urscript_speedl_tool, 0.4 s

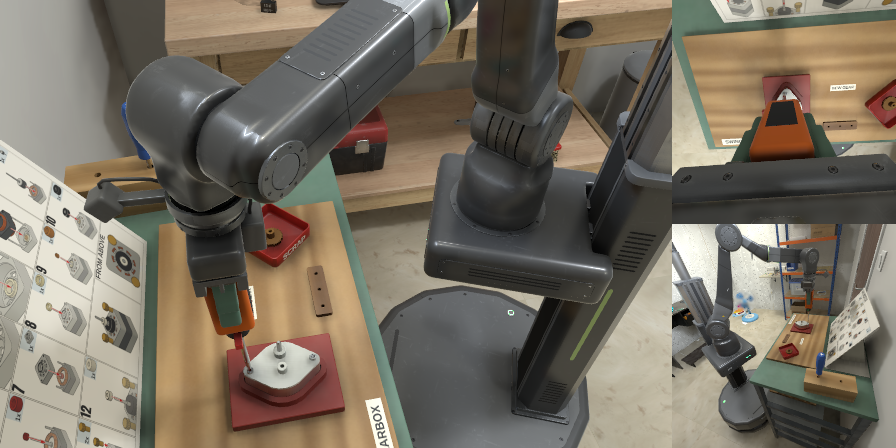R -113 492 359, -1 100 -2, -21 2 98, 42. Base. Camera 1564, 0 73 68, 100 0 0

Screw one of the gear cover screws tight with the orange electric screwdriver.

speedl(in_tool([0.000, 0.000, 0.000, 0.00, 0.00, 0.00]), a=5)
rq_move(181)
set_base([0.000, 0.000, 0.000])
